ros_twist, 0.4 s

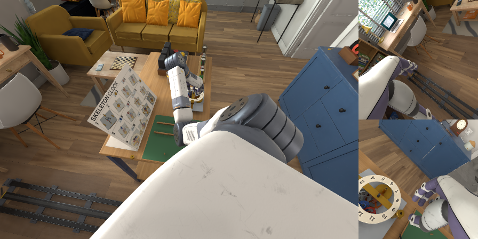R 392 -566 179, 1 0 -100, -76 -64 -1, 24, tips 15 27 125, 24 67 126, 6 65 125, -10 40 66, -22 39 60. L 539 151 493, 0 0 -100, -100 0 0, 96, tips 15 12 123, 21 -106 124, 4 -106 125, -13 -107 122, -28 -104 102. Base. Head -52 55. Camera 95 -57 737, 36 -45 -82, -78 -62 0

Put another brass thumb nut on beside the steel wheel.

right_twist: {linear: {x: 0.000, y: 0.000, z: 0.000}, angular: {x: 0.00, y: 0.00, z: 0.00}}
right_gripper: {position: 0.070}
right_thumb: {thumb_x: 0.000, thumb_y: -0.088, thumb_z: -0.006}
right_index: {index_x: -0.020, index_y: 0.082, index_z: -0.008}
right_middle: {middle_x: 0.000, middle_y: -0.045, middle_z: -0.113}
right_ring: {ring_x: 0.000, ring_y: 0.000, ring_z: 0.000}
right_little: {little_x: 0.000, little_y: 0.000, little_z: 0.000}
left_twist: {linear: {x: 0.000, y: 0.000, z: 0.000}, angular: {x: 0.00, y: 0.00, z: 0.00}}
left_gripper: {position: 0.096}
left_thumb: {thumb_x: 0.000, thumb_y: 0.000, thumb_z: 0.000}
left_index: {index_x: 0.000, index_y: 0.000, index_z: 0.000}
left_middle: {middle_x: 0.000, middle_y: 0.000, middle_z: 0.000}
left_ring: {ring_x: 0.000, ring_y: 0.000, ring_z: 0.000}
left_little: {little_x: 0.000, little_y: 0.000, little_z: 0.000}
cmd_vel: {linear: {x: 0.000, y: 0.000}, angular: {z: 0.000}}
head: {pan: 0.00, tilt: 0.00}
